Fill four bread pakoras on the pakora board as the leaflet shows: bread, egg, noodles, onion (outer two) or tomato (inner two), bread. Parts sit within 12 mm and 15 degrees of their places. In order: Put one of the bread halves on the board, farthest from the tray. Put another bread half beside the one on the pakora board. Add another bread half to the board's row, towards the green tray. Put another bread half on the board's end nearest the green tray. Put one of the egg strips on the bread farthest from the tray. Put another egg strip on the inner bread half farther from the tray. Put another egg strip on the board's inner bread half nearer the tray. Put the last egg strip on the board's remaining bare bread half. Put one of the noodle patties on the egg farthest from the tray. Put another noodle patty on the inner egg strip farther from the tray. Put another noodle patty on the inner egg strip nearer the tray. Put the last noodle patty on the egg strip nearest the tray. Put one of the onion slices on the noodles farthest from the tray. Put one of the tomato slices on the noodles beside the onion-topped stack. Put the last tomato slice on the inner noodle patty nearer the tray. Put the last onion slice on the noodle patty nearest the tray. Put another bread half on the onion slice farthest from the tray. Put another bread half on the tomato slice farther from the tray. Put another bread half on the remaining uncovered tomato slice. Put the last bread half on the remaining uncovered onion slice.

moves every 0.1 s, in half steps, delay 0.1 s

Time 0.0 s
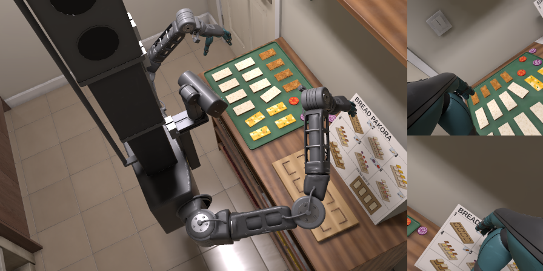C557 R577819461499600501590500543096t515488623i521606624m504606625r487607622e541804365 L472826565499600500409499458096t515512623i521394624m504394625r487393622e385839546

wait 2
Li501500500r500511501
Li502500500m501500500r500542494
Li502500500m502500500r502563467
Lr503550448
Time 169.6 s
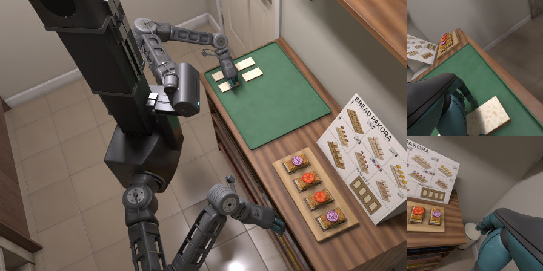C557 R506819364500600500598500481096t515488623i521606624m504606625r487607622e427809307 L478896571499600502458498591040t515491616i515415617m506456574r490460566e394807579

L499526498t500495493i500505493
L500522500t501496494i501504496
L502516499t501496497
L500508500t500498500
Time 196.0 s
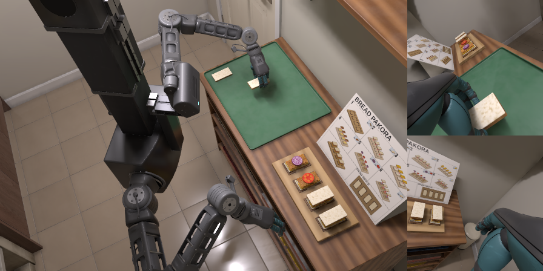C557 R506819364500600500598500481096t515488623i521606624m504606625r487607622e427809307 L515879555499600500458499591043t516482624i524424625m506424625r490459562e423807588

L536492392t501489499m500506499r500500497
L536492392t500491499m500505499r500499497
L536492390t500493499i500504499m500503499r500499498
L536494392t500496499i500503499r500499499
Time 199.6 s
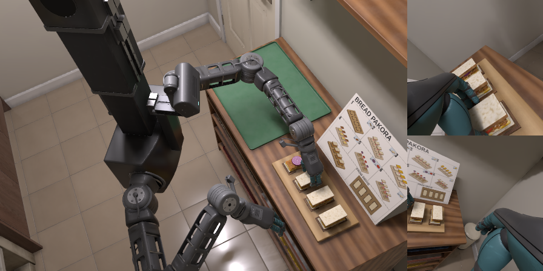C557 R506819364500600500598500481096t515488623i521606624m504606625r487607622e427809307 L556885434500600500460500592057t515489625i524417626m506417625r490459560e506830536

Lr500500504
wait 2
Lr500500501
L500498500
L500486500
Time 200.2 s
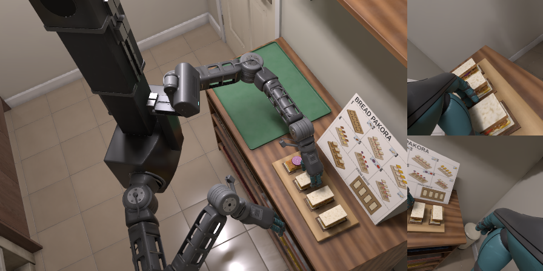C557 R506819364500600500598500481096t515488623i521606624m504606625r487607622e427809307 L556885434500600500460500592061t515491625i524415626m506415625r490459565e506830536

L498472505
L486466526
L470466552
L455474579t500495500i500502500m500502500r500500499
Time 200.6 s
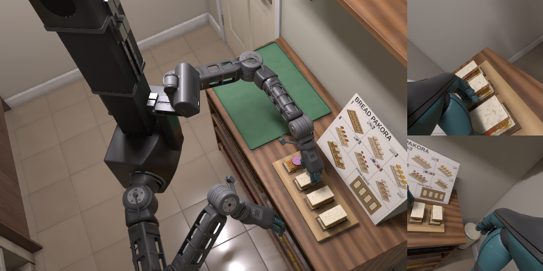C557 R507819364500600500598500481096t515488623i521606624m504606625r487607622e427809307 L555880437500600500460500592061t515491625i524415626m506415625r490459566e504828541

L447480593t499500500i500499500m500500501r500501500
L444488600t500496500i500502500m500502500
L442490601t500501500i500500499m501500500r500500501
L442496601m500500499e422480589
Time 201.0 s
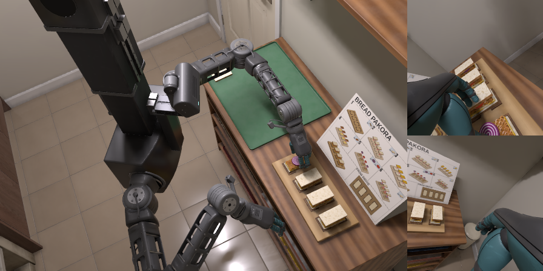C557 R506819364500600501598500481096t515488623i521606624m504606625r487607622e427809307 L544876456501600500460500592057t515489625i524416626m506417625r490460566e491825560

L443496603501500502500i500499500m500499500e416476583
L444496602e409474577
L442498601
L442500601
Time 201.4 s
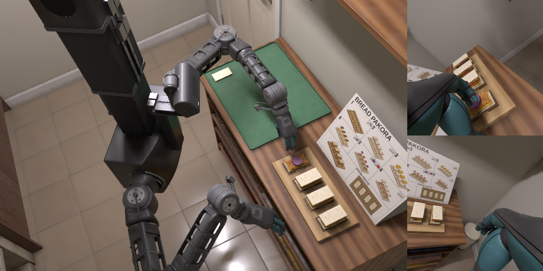C557 R506819364500600501598500481096t515488623i521606624m504606625r487607622e427809307 L534875474501600500460500592059t515490625i524416625m506416625r490460566e478822573

L444500600
L444502602501498502500
L444502600
L444502600
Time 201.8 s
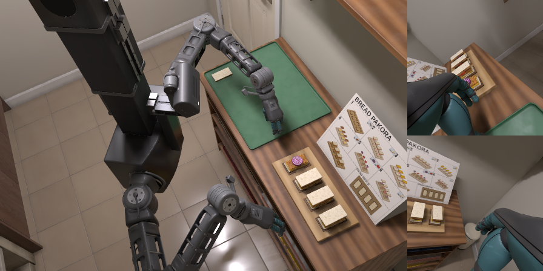C557 R506819364500600501598500481096t515488623i521606624m504606625r487607622e427809307 L521875497500600500459500591059t515490625i524416625m506416625r490460566e450814586

L444504600
L444504602e383470506
L444506600e386476498
L444506600e389480490
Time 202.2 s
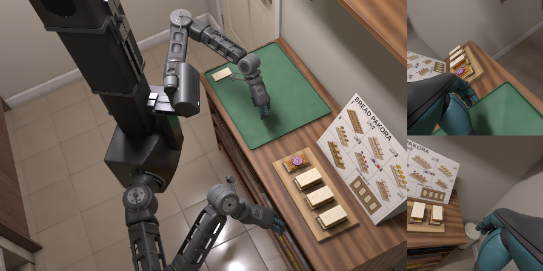C557 R506819364500600501598500481096t515488623i521606624m504606625r487607622e427809307 L509875518500600500459500591059t515490625i524416625m506416625r490460566e426807588

L444506600501498502500e397482483
L444508602
L444508602
L444512602
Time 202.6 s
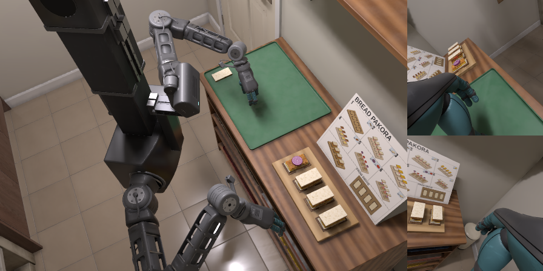C557 R506819364500600501598500481096t515488623i521606624m504606625r487607622e427810307 L498877538500600500458500591059t515490625i524416625m506416625r490460566e406804584

L444512600
L444514600
L446516600
L446518600500498500500
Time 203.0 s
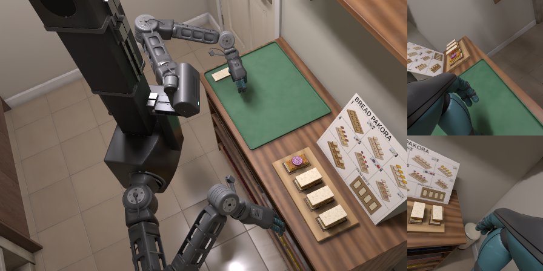C557 R506819364500600501598500481096t515488623i521606624m504606625r487607622e427810307 L487879556500600500459500591059t515490625i524416625m506416625r490460566e396804580

L446522600
L446526600
L448532594
L458538580
